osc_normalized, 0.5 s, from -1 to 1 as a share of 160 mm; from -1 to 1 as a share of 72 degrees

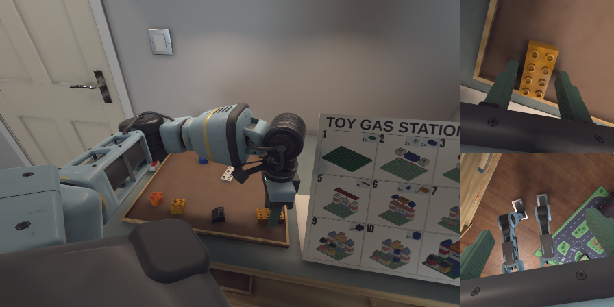R 339 -135 178, 0 0 -100, 0 -100 0, 110. L 457 272 31, -1 0 -100, 59 81 -1, 45. Base. Head 53 34. Camera 182 71 426, 50 66 -57, 80 -60 0

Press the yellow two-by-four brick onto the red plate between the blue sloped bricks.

[0.000, 0.000, 0.000, 0.000, 0.000, 0.000, -1.00, -0.001, 0.001, -0.009, 0.000, 0.000, 0.000, 0.90, 0.000, 0.000, 0.000, 0.000, 0.000]
